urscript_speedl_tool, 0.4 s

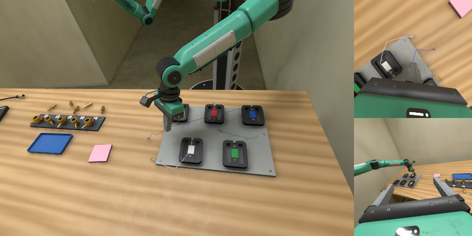R -364 181 983, 35 16 -92, -93 15 -33, 110. L -100 488 403, -20 96 -19, -58 4 81, 0. Camera 586, -10 74 67, 99 13 0

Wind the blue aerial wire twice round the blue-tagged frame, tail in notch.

speedl(in_tool([0.000, 0.000, 0.001, 0.00, 0.00, 0.00]), a=5) # right
rq_move(0) # right
speedl(in_tool([0.023, -0.216, 0.017, -0.02, 0.01, -0.60]), a=5) # left
rq_move(255) # left
